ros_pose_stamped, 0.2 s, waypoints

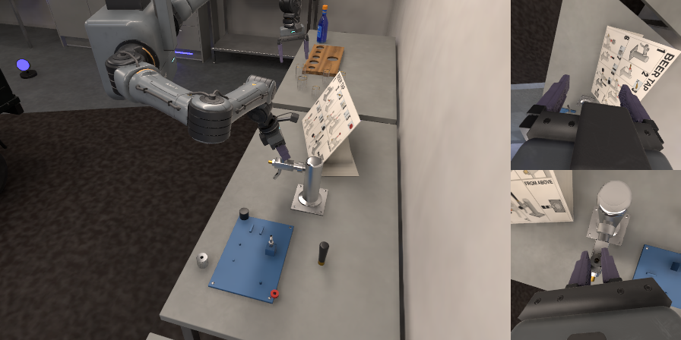R 492 -183 189, 42 7 -91, 17 -99 0, 23. L 544 264 353, 12 -11 -99, 99 4 11, 94. Base. Camera 415 -1165 942, -2 76 -64, 100 2 -1
right_pose: {position: {x: 0.4920, y: -0.1826, z: 0.1888}, orientation: {x: -0.973, y: -0.081, z: -0.216, w: 0.019}}
right_gripper: {position: 0.0226}
left_pose: {position: {x: 0.5438, y: 0.2645, z: 0.3525}, orientation: {x: 0.693, y: 0.716, z: 0.000, w: 0.081}}
left_gripper: {position: 0.0940}
base: {forward: 0.0000, left: 0.0000, turn_left: 0.000}

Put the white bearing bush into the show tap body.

right_pose: {position: {x: 0.4919, y: -0.1826, z: 0.1888}, orientation: {x: -0.973, y: -0.081, z: -0.216, w: 0.019}}
right_gripper: {position: 0.0366}
base: {forward: -0.0001, left: -0.0002, turn_left: 0.000}
